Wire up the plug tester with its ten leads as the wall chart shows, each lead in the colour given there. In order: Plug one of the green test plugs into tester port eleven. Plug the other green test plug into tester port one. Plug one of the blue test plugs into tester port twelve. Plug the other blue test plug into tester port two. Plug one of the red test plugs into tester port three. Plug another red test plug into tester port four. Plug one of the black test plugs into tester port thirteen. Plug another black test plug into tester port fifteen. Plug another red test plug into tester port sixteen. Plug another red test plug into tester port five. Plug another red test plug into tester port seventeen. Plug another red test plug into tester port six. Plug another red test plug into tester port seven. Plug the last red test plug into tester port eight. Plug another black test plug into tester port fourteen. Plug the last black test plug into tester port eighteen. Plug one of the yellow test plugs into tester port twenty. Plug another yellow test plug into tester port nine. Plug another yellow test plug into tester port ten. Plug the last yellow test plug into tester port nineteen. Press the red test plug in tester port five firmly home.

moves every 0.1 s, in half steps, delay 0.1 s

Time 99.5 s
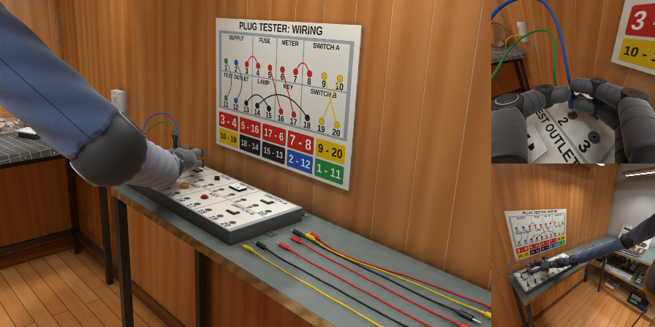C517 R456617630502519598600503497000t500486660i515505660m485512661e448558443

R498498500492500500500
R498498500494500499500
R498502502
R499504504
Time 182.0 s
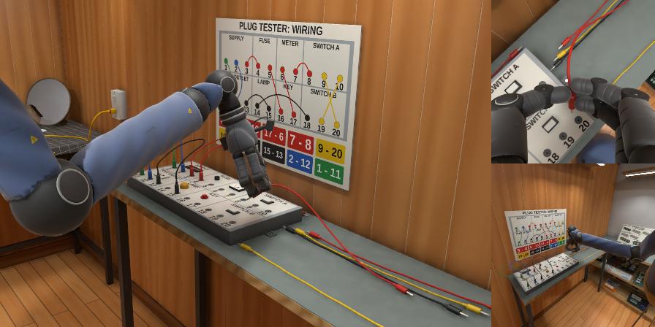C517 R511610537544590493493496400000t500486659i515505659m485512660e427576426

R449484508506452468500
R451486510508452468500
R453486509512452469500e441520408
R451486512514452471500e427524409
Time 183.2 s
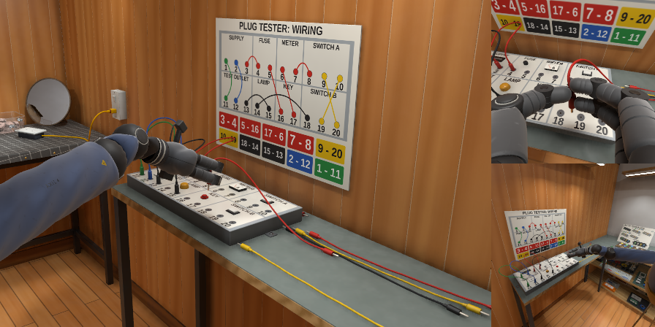C517 R479604548555542573580501440000t500486659i515505659m485512660e408574374

R416496529530458488500e503480463
R412506530529462490500
R442540536524468495500
R481572549518476498500
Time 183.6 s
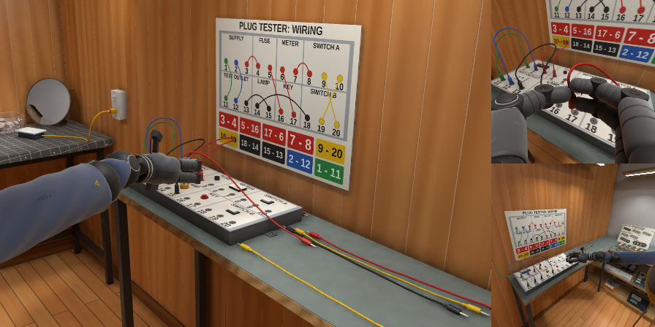C517 R462604555534522591593504465000t500486659i515505659m485512660e407573371

R513566565510486498500
R523542573
R521516563e519516562
R511504545e517508542
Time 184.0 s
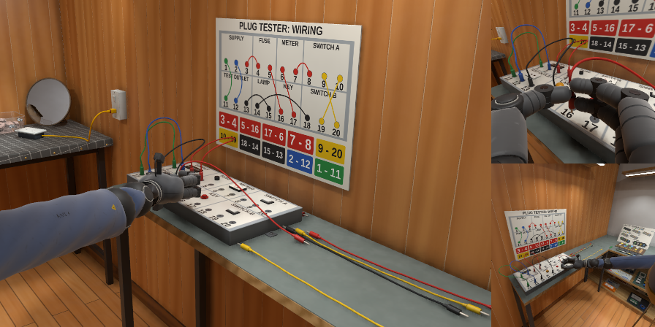C517 R464617570526516595596505473000t500486659i515505659m485512660e409578386

R506498521
R500496508
hold
hold
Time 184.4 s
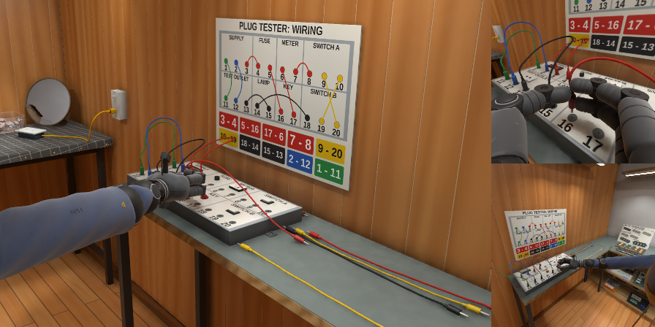C517 R464616573526516595596505473000t500486659i515505659m485512660e410578388

hold
hold
hold
R498500500496500501500
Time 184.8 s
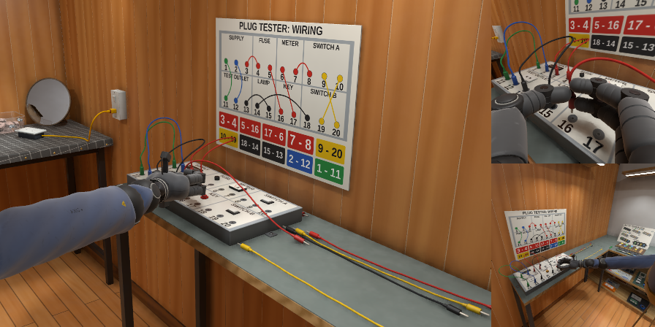C517 R465616573526517595596505473000t500486659i515505659m485512660e410578388

R498502498494502501500
R498502498492502500500
R498502500492502500500
R498502500492500500500
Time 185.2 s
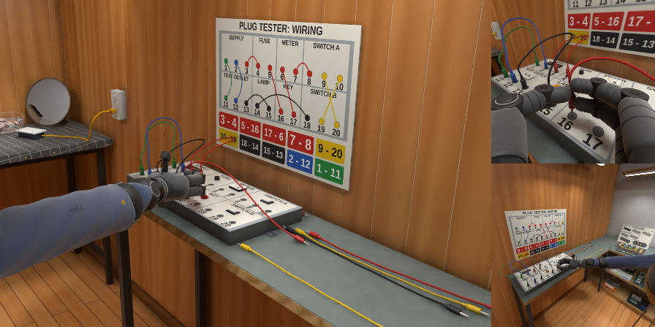C517 R465618573527521594596504472000t500486659i515505659m485512660e411578388

R496504501492500502500
R498504502
R499506504
R499506504
